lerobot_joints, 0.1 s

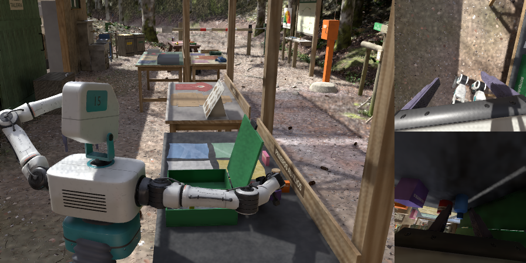R joints 82 87 -92 72 -36 54 -74, 529 -523 46, 64 49 -60, -60 80 1, 56. L joints 150 50 -119 101 -51 103 -105, 380 270 258, 0 0 -100, 50 -87 0, 128. Torso joints 233. Base. Camera -1057 -645 903, 92 22 -33, 24 -97 1
{"right_j1.pos": 82.2, "right_j2.pos": 87.3, "right_j3.pos": -92.5, "right_j4.pos": 72.1, "right_j5.pos": -35.6, "right_j6.pos": 54.5, "right_j7.pos": -73.9, "right_grip.pos": 44, "left_j1.pos": 150.0, "left_j2.pos": 49.7, "left_j3.pos": -119.1, "left_j4.pos": 100.7, "left_j5.pos": -51.3, "left_j6.pos": 102.9, "left_j7.pos": -104.5, "left_grip.pos": 100, "t1.pos": 232.9, "forward.pos": 0.0, "left.pos": 0.0, "turn_left.pos": 0.0}

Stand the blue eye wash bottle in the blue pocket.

{"right_j1.pos": 82.2, "right_j2.pos": 87.3, "right_j3.pos": -92.5, "right_j4.pos": 72.1, "right_j5.pos": -35.6, "right_j6.pos": 54.5, "right_j7.pos": -73.9, "right_grip.pos": 41, "left_j1.pos": 150.0, "left_j2.pos": 49.7, "left_j3.pos": -119.1, "left_j4.pos": 100.7, "left_j5.pos": -51.3, "left_j6.pos": 102.9, "left_j7.pos": -104.5, "left_grip.pos": 100, "t1.pos": 232.9, "forward.pos": 0.0, "left.pos": 0.0, "turn_left.pos": 0.0}
